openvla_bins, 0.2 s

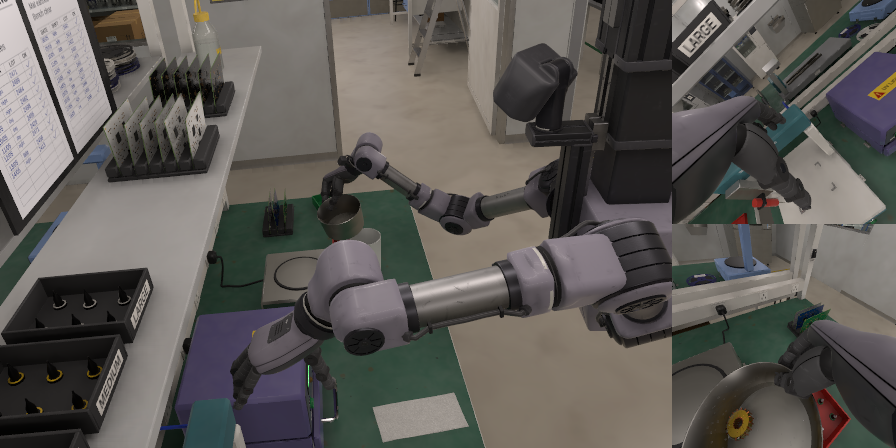R -21 -55 1693, -20 97 16, -62 -25 74, 0, tips 15 41 124, 21 53 124, 5 52 125, -11 48 121, -29 50 110. L -69 224 789, 9 84 53, 99 -3 -12, 96, tips 15 12 123, 26 -105 124, 5 -106 125, -16 -106 122, -40 -102 103. Base. Camera 1083, -9 -84 -53

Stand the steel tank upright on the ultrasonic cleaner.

106 145 114 117 137 151 0 128 128 128 128 128 128 128 128 128 128 128 128 128 128 128 128 128 128 128 128 128 255 128 128 128 128 128 128 128 128 128 128 128 128 128 128 128 128 128 128
